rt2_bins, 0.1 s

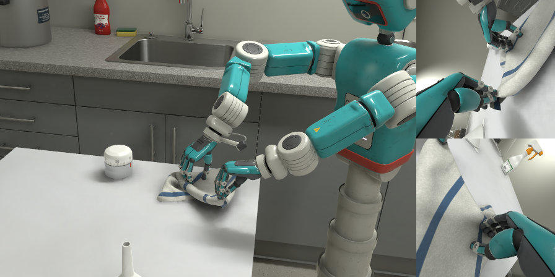R 488 -100 944, 2 0 -100, 100 -9 2, 22, tips 9 15 83, 14 47 83, 3 47 83, -9 47 81, -19 48 72. L 519 25 981, 45 -14 -88, -45 82 -36, 0, tips 10 -28 83, 18 -32 83, 3 -32 84, -8 -28 80, -18 -30 72. Camera 996 592 1452, -55 -71 -43, -80 60 4

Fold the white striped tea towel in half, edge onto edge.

0 127 128 125 128 128 128 166 128 128 128 128 128 128 128 128 128 128 128 128 128 128 128 128 128 128 128 128 128 255 128 128 128 128 128 128 128 128 128 128 128 128 128 128 128
